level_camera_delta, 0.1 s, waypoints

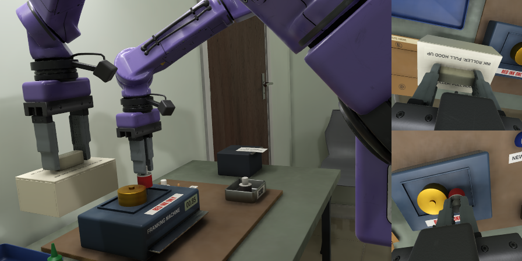R -129 211 813, 0 100 0, 50 0 87, 14. L -214 131 595, 0 100 0, 47 0 88, 55. Base. Camera 1154, -1 17 99, 100 7 0

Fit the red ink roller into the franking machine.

R500510500500500500486 L500500500500499501490 B500500500
